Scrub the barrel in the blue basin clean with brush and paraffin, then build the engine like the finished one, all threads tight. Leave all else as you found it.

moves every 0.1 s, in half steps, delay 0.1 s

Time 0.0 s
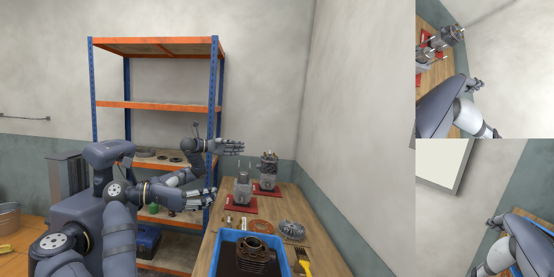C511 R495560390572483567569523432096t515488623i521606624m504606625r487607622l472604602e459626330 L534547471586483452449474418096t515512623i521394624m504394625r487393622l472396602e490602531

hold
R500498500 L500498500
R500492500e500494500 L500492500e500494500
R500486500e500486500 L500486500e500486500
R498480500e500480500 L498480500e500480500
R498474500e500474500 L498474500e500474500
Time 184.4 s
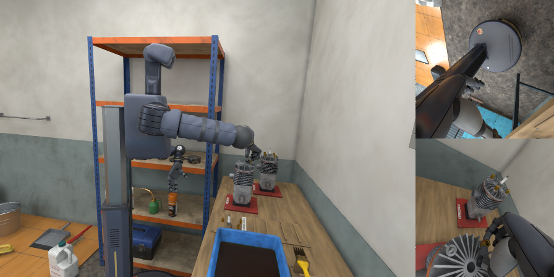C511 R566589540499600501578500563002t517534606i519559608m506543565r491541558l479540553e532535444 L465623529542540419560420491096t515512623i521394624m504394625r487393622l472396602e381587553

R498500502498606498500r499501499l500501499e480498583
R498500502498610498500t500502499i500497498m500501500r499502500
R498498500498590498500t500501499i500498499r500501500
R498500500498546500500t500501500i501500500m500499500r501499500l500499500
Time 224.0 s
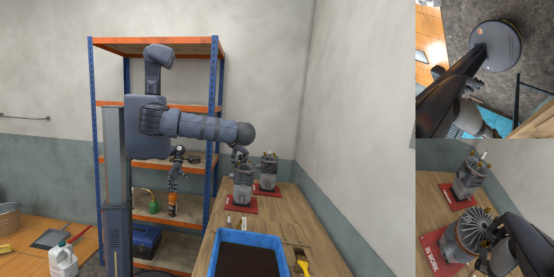C511 R548589528500600499590500544009t518530606i518563607m506544565r490541558l478540553e533531439 L465624529542540419560420491096t515512623i521394624m504394625r487393622l472396602e381587553

R500500500500400500500m500500506r499501505e502474446
R500498500500414502500m500500505r500499505l500500502e501472466
R502498502502426502500
R502500500502432500500t499505500i500496500m500500502r500499503l500499503
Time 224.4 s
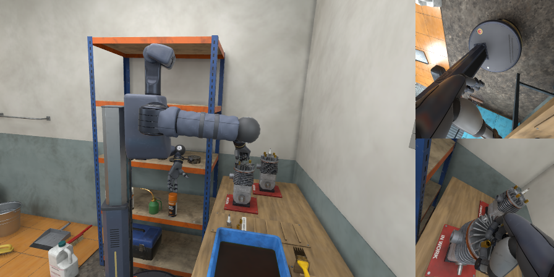C511 R547589528500600499541501591010t518530606i518565607m506543573r490540564l478540557e534526427 L465624530542540419560420491096t515512623i521394624m504394625r487393622l472396602e381587553

R502498502502432500500
R502500502500432500500t500504500i501496500m500500501
R500500502500438500500t500499500i500500499l501500501
R498500502502462500500t500501498i500499499m500500499r500501499l501501499e497536514
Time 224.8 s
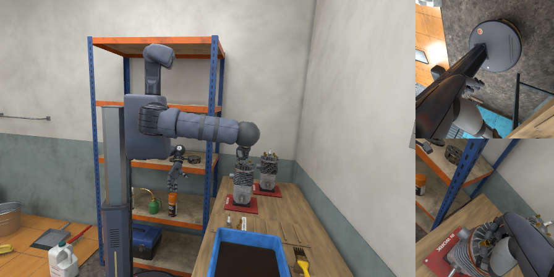C511 R548589528501600500491500600004t518533607i518561607m506543574r490540566l478539559e534529428 L465623529542540419560420491096t515512623i521394624m504394625r487393622l472396602e381587553

R498502500500486500500t500503497i500496498m500500497r500500497l501501497
Rt501505497i501495498r500500497
R498498500500500500500t501506498i501495498m500500497r500500497l501500497
Rt501505499i501496499m500500497r500500497
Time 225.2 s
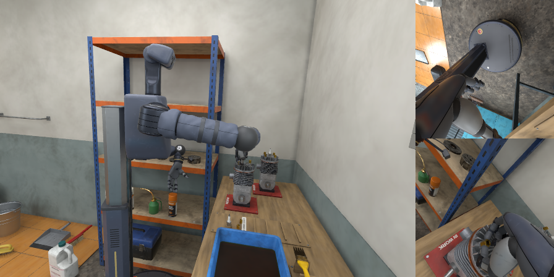C511 R548589528500600500480500598003t517534605i518559606m507543571r490540563l479540557e533534429 L465624530542540419560420491096t515512623i521394624m504394625r487393622l472396602e381587553

Ri501495499m500500497r500500497l500500498
Rt501505498m500500497r500500497l500500498
Rt501506498i501495498m500500497r500500497l500500498
R500502500500518500500t501507497i501494497m500500497r500501497l500501498
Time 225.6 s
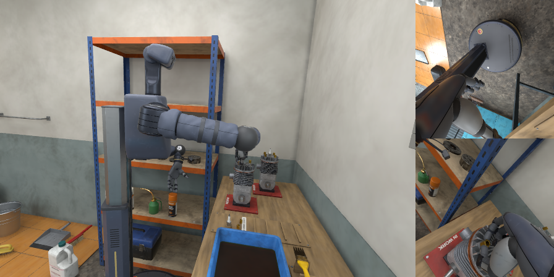C511 R548589528500600500480500598002t518534606i519559607m507543567r490540560l479540554e533534429 L465624530542540419560420491096t515512623i521394624m504394625r487393622l472396602e381587553

R500502498500548500500m500500497l500501498e501486478
R498500498500566500500t500506497i500495498r500501498e501484478
R498500498500572500500t500506498m500501498r500501499l500501499
R498502498500574500500
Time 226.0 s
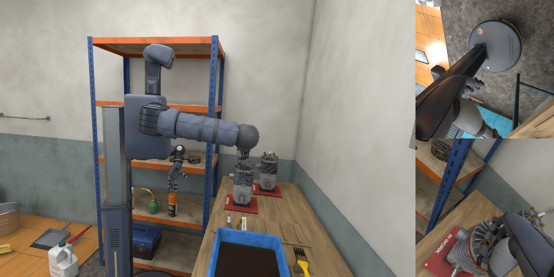C511 R548589528500600500517500599002t517535606i518559607m507544564r490541557l478541552e533531426 L465624530542540419560420491096t515512623i521394624m504394625r487393622l472396602e381587553

R500502498498572500500t501505498m500501499r499501499
R500502500498580500500i501495498r499501499
R500502500500592498500t501504498r500501499
R500500498500598498500i501496498
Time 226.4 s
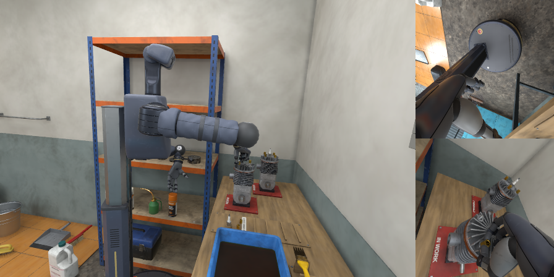C511 R548589528500600500569500572002t518535606i518559608m507545563r490542556l478541551e534530428 L465623530542540419560420491096t515512623i521394624m504394625r487393622l472396602e381587553

R498500500500604500500t500503499r500501500e493518580
R498502500498610500500
R498500500498610500500m500500501e480522601
R498500500498588500500t500502499i500498499
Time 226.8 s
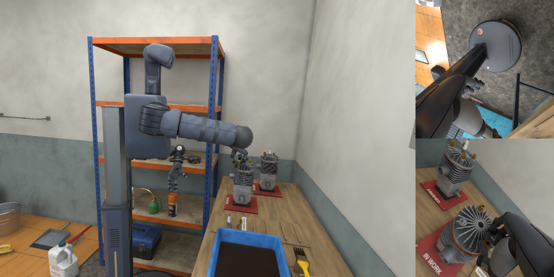C511 R547589528500600501600500502003t517534606i519559607m507545563r490543556l478541551e532535443 L465624530542540419560420491096t515512623i521394624m504394625r487393622l472396602e381587553

R498500500498546498500t500501500i500499500m500500499
R500502498498494500500t501499500i500501500m500500499
R502502498498440500500t501497501i500503500e516482447
R502500498498404500500t501496500i500504500
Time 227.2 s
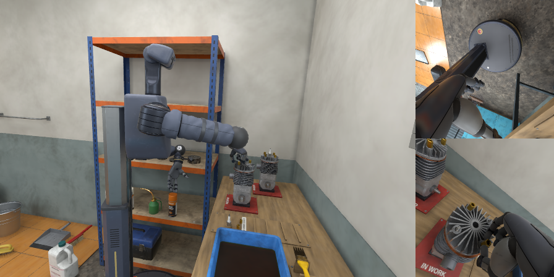C511 R547589528500600501597500477003t517534606i518560608m507545562r490543556l478541551e530537452 L465624530542540419560420492096t515512623i521394624m504394625r487393622l472396602e381587553

R500498498500392500500t500497500e516480409
R500500498500392500500m500499505r500499502l501498502
R502500500500394500500m500498507r500498506l501498505e505482424
R500498502500400502500i499501500m500499509r500499505l501498505e504468444
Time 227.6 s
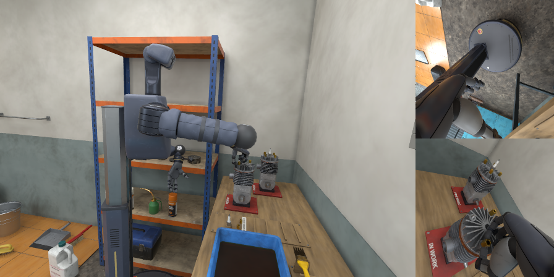C511 R547590528500600499581500559009t518530606i518564608m507544565r490542558l479540552e533533434 L465623529542540419560420491096t515512623i521394624m504394625r487393622l472396602e381587553

R500498500500414502500l500499502
R502498502502426500500t500499500m500501504r500500502l500500502e499486478
R504498502502430500500t500505500i501495500m500501503r500499505l500500504
R502500500500430500500r500499504
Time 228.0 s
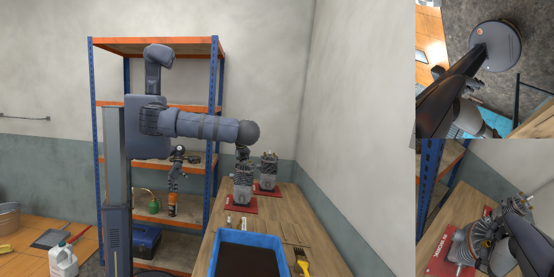C511 R547589528500600499530500595009t518530606i517565608m507544573r490541563l479539557e534528426 L465623530542540419560420492096t515512623i521394624m504394625r487393622l472396602e381587553

R500500500500430500500t500504500
R500500502502436500500t500499499i500499499m500500499
R500500502502460500500t500502498i500497498m500500497r500500498l500501498e497534514
R500500502500492500500t500505497i501495497r500500497l501500497
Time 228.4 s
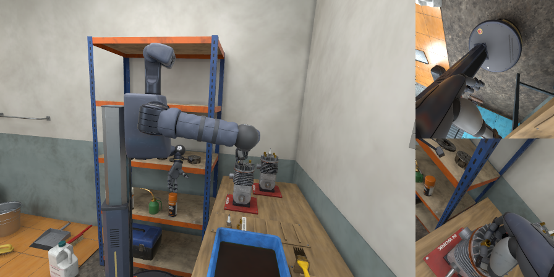C511 R548589528501600500486500599004t518533607i518560608m507544574r490540566l479539560e533532428 L465623529542540419560420491096t515512623i521394624m504394625r487393622l472396602e381586553

R500500500498528500500t500504498i500497498m500500497r500500497l501500497
R500498498500556500500t500503499i500498499m500500497r500500497l501501497
R500498498500566500500t500502500m500500497r500500497l500500498
R500498498500568500500t500503499m500500497r500500497l500500498
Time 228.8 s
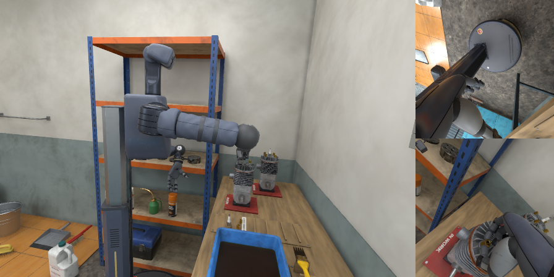C511 R548589528500600500508500600003t518534606i518560607m507544570r490540562l479540556e533532427 L465623530542540419560420491096t515512623i521394624m504394625r487393622l472396602e381587553

R500500500500570500500i501496498m500500497r500500497l500500498
R498500500500572500500t500504498i501495498m500500497l500501498e501494514
R498500500500580500500t500505498i501494498m500500497r500501498l500501498 Le500502500
R498500500502592500500t501506497i501494497m500500497r500501498l500501498e500510548
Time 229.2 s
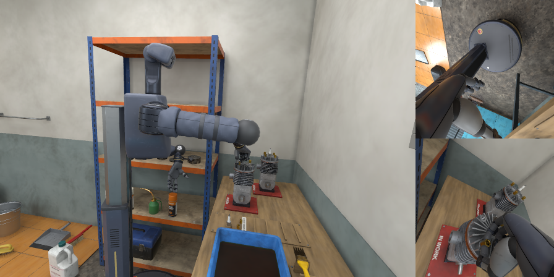C511 R548589528500600499558500581003t518534606i518560608m507544566r490540559l479540553e534528427 L465623530542540419560420491096t515512623i521394624m504394625r487393622l472396602e381586553

R498500498500602500500m500501498
R500500500500606500500i501493497m500501498r499501499l500501499e494512584
R498500500500608500500t500506498r499501499
R498498500500608500500t500505498i501494497
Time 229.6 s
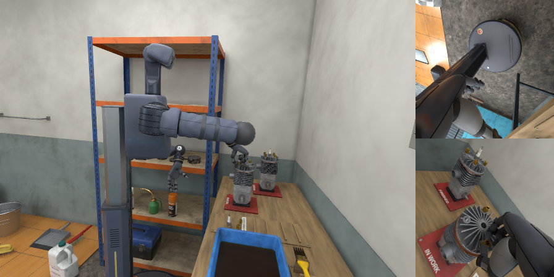C511 R548589528500600501598499519003t518534606i518559607m507545563r490542557l478541551e533531440 L465624529542540419560420491096t515512623i521394624m504394625r487393622l472396602e381587553

R498500500498582500500t500503499i501497499e481516575
R498500500498538500500t500500499i500500499m500500501r501499500
R500500498498482502500t501498500i500502500
R500500498498430502500t501497500i500503499
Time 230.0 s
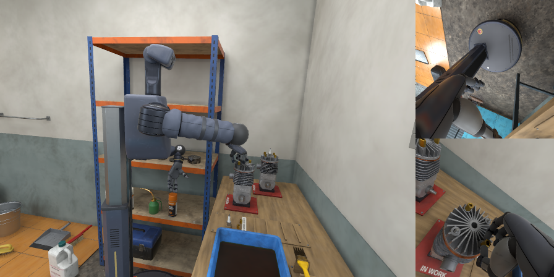C511 R547589528501600501597499474004t518534606i518560608m507545563r490541557l478542551e530534454 L465624530542540419560420492096t515512623i521394624m504394625r487393622l472396602e381587553

R502500498500400502500t500496501i499503499e518478417
R500500498500392502500t500498500
R500502500500392500500i500502501m500499503r500499502l501498502e508484416
R500502502500394500500m500499506r499501505l500499503
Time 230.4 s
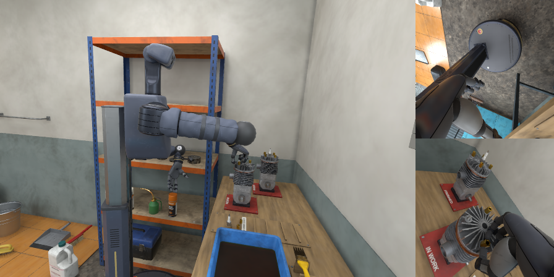C511 R548589528500600500593500536009t518530606i518563607m507545563r491541557l478542551e533530438 L465623529542540419560420491096t515512623i521394624m504394625r487393622l472396602e381587553

R500500500500402502500t500499500m500500506r499500505l500499503e502472448
R500498500502418502500t499499500m500500506
R502498500502428500500m500499505r500500502l501499505
R502500500500432500500t499505500i500495500r500500504l501499505
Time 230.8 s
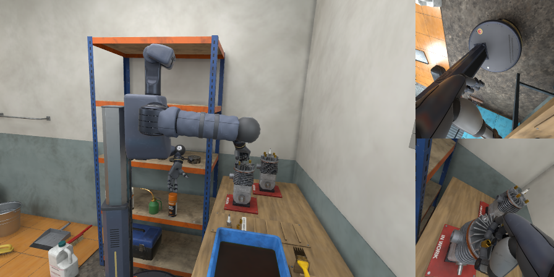C511 R547589528500600499546501589010t518530606i518564608m507544570r490541562l478540555e534526427 L465623530542540419560420491096t515512623i521394624m504394625r487393622l472396602e381587553

R502498502500434500500
R500498504502432500500
R500500502502438502500t501500500i500499499e495552516
R500500500502462502500t501500499i501497498l500500499
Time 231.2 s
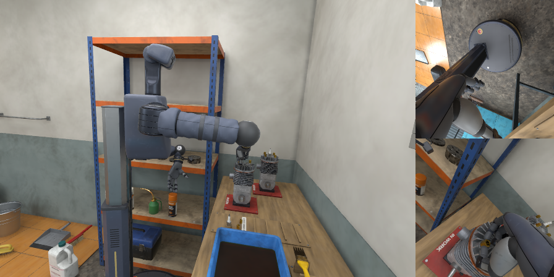C511 R548589528501600500491500600004t517533607i518560608m507543574r490541565l479539559e534529428 L465623530542540419560420491096t515512623i521394624m504394625r487393622l472396602e381587553

R498502500500492500500t501503497i501495497m500500497r500500497l500500497
R498500500498530498500t500505497i501494497l501500497
R500500498498558500500t500504498i501496498m500500497r500500497
R498498498502568500500i501495498m500500497r500500497l501501498e501480480
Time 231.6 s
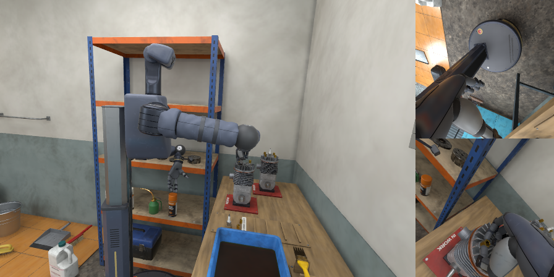C511 R548589528500600499496501600002t518533605i518559607m507543571r490541563l479539557e533532428 L465624530542540419560420492096t515512623i521394624m504394625r487393622l472396602e381587553

R498500498502570500500t500505499i501494498m500500497l501500498
R498500498500570500500t500505498i501493497m500500497r500500497l500500498
R498500498498572500500m500500497l500500498
R498500498500582500500t500504498i501494497m500500497r500501497l500500498
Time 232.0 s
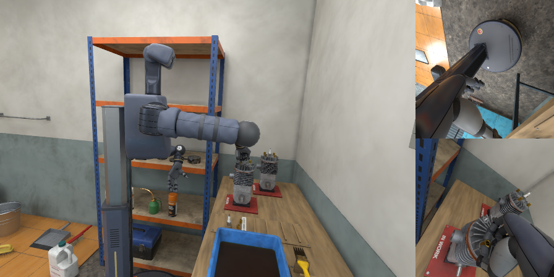C511 R548589528500600500547500588002t518534606i519559608m507543567r490540560l479539554e534529426 L465624530542540419560420492096t515512623i521394624m504394625r487393622l472396602e381587553

R498500498500592500500t501502499i501495498m500500497l500501498
R498500498500600500500t500502499m500501498r500501498e497514572
R498500498498606500500i500496498r500501499l500501499
R498500500498610500500t500501499l500501499e486516599
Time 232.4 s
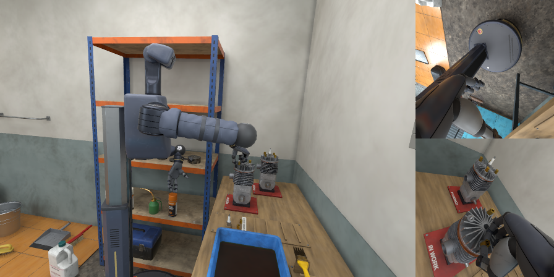C511 R548589528500600501593500536002t518534606i519558608m507544564r490541557l479540552e534532435 L465624529542540419560420491096t515512623i521394624m504394625r487393622l472396602e381587553

R498500500498608500500i500497498l500501500
R498500498498576498500t500501500i500499500
R498500498498532500500t500499500i500501500l500499500
R500500500498476500500t500498500i500502500l500499500
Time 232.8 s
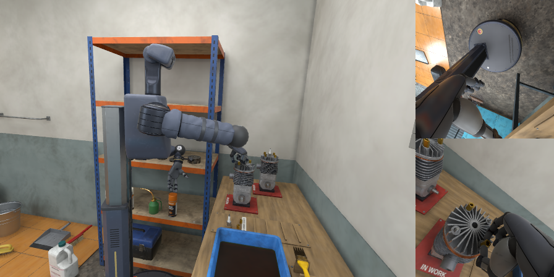C511 R547589528501600501596499473003t518534606i518559608m507544564r490542557l478541552e530536453 L465624530542540419560420492096t515512623i521394624m504394625r487393622l472396602e381587553

R500502498498426500500t500497501i500503500e517480439
R500500498500398500500t500496500i500504500
R500500498500392500500t500498500i500504500m500500502r500499501l501500501e514480409
R500500498500392500500m500499505r500498503l501498503
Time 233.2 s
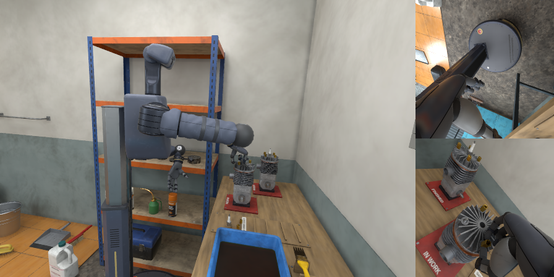C511 R547590528500600500598500519008t518530607i518562608m507544564r490542557l478540552e533533443 L465623530542540419560420492096t515512623i521394624m504394625r487393622l472396602e381587553

R500500500500394502500m500499507r500499506l501499505
R500498502500404502500m499500506e502472452
R502498502502418500500m499500505r500500504l500499503
R502498502502426500500l500500502
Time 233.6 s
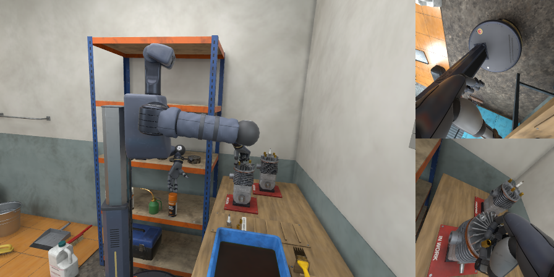C511 R547589528500600499551501586010t518530606i518565608m506543571r490541563l479539557e534529428 L465623529542540419560420491096t515512623i521394624m504394625r487393622l472396602e381587553

R502500500500430500500t500505500i500495500m500500502r500500503l500500503
R502498500500432500500
R500500502500432500500i500495500
R498500502502442500500t500499500i500499500
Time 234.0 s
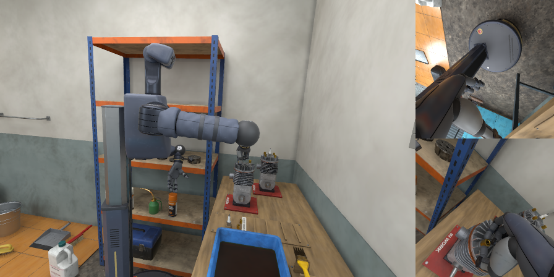C511 R548589528501600499507501600004t518533606i518561608m506543574r490540566l479539560e534529427 L465624530542540419560420491096t515512623i521394624m504394625r487393622l472396602e381587553

R498500502502468500500t500500498i501497498r500500499l500500499e497532512
R498500500500490500500t500503497i501495497m500500497r500500497l501500497
Rt500505497i501494497
Rm500500497r500500497l501501497
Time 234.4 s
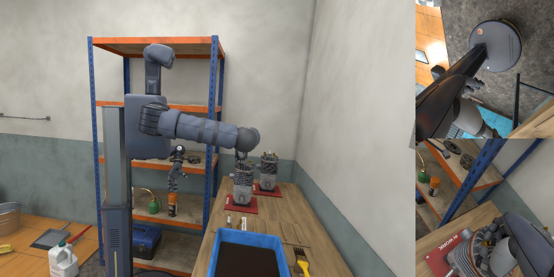C511 R547590528500600500480500598003t518533605i519559607m506543572r490541564l479539558e533535429 L465624530542540419560420492096t515512623i521394624m504394625r487393622l472396602e381587553

R500498500t500506498i501493497m500500497r500500497l501500497
Rm500500497l500500498
Rm500500497r500500497l500500498
R500500500500502500500i501494497m500500497l500500498
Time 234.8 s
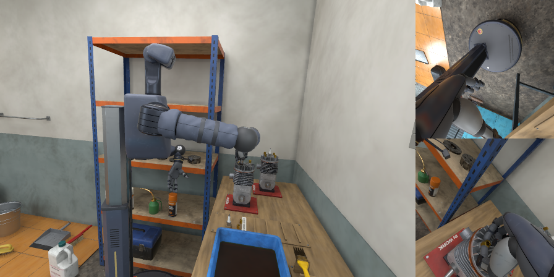C511 R548589528501600500480500598002t518534606i519558608m506543568r491540561l479539555e533535429 L465623530542540419560420491096t515512623i521394624m504394625r487393622l472396602e381587553

R500500500500524500500t501504499i501495498m500500497r499500497l500501498
R500500498500554500500t500504499m500500497l500501498e501488476
R500500498500568500500t500503499i500496498m500501498r500501498
R498500498500572500500t500502499i500497498l500501499
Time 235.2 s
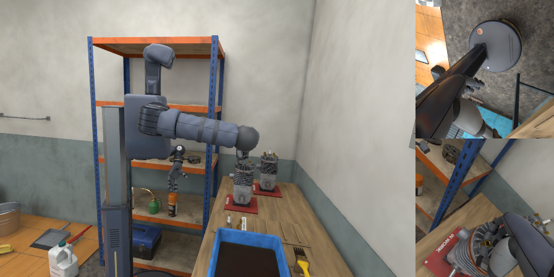C511 R548589528501600500506500600002t518534606i519558608m506543564r490540558l479540552e533533427 L465624530542540419560420491096t515512623i521394624m504394625r487393622l472396602e381587553

R498500498500572500500m500501501r500502500l500501501
R498500498500574502500t500501499m500500502r500501502
R500500498500582502500m500500503l501500502
R498500498500592500500t500502499
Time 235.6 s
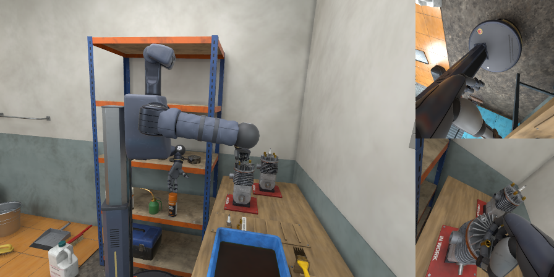C511 R548589528500600500558500581003t518534606i518559608m506544565r490542558l478541553e534531427 L465624530542540419560420491096t515512623i521394624m504394625r487393622l472396602e381587553

R498500498500602500500i501495498m500500501
R498500498500606500500t500503499m500500499e494516582
R498500498498608500500m500500498r499500499l500500499
R496500498498610500500
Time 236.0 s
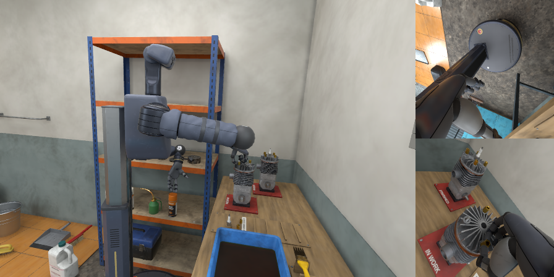C511 R548589528500600501598500519003t518534606i518558608m506544566r490542559l479541554e533535439 L465624530542540419560420491096t515512623i521394624m504394625r487393622l472396602e381587553

R496500500498582500500t500501499i500498499m501500500r500500499
R496502500498538500500t500500499i500501500m500500501r501500501l500500501
R498500498498482500500t500498500i500502500e505488486
R500500498498428502500t500497500i500503500
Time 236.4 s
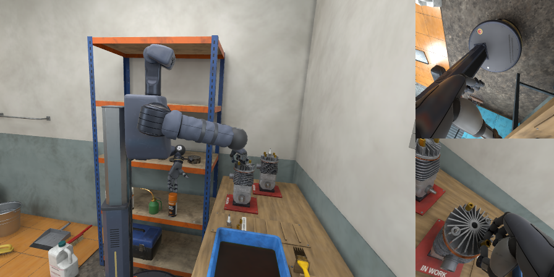C511 R547589528501600500597499474004t517533606i518560608m507544566r491542559l478541553e529539454 L465624530542540419560420492096t515512623i521394624m504394625r487393622l472396602e381587553

R500500498500400502500t500496500i500503499
R500502498500392500500t500498500i499504499m500500501e516478405
R500500498500392500500m500499504r500499503l500500502
R500500500500394502500m500500506r500498503
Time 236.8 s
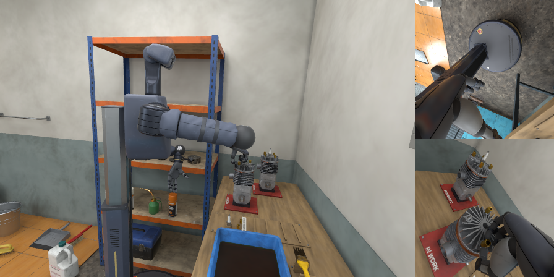C511 R547590528501600500589500545009t517530606i518564607m506544567r491542560l478541554e533534438 L465623529542540419560420491096t515512623i521394624m504394625r487393622l472396602e381587553

R500500502500402502500m500500506r500498503e502474446
R500498502502414500500r499499503l500500502
R502498502502424500500r499500503l500498503
R502500502502428502500t500505500i500495500m500500501l501498503
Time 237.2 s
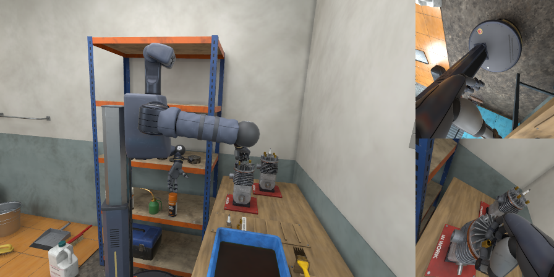C511 R547590528501600499539500592010t517530606i518565607m506544573r490540564l478541557e534529427 L465624530542540419560420492096t515512623i521394624m504394625r487393622l472396602e381586553

R502498502500430502500m500500501
R502500502500430500500i501495500
R500500502502442500500t500498500i500500499
R498500500502470500500t500500499i500499499m500500499
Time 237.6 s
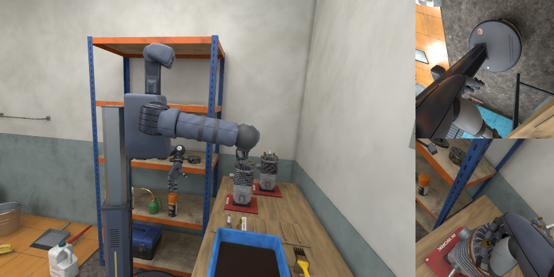C511 R548589528500600499493501600004t518533606i518560608m506544574r490540566l479539559e533532428 L465623529542540419560420491096t515512623i521394624m504394625r487393622l472396602e381586553

R498500500500504500500t500503498i500497498m500500497r500500497l500500498
R500500500498540500500t501505498i501495498e503472484
R500498498500562500500t501505498m500500497r500500497l501500497
R500498498500570500500t501506497i501494498m500500497r500500497e501476482
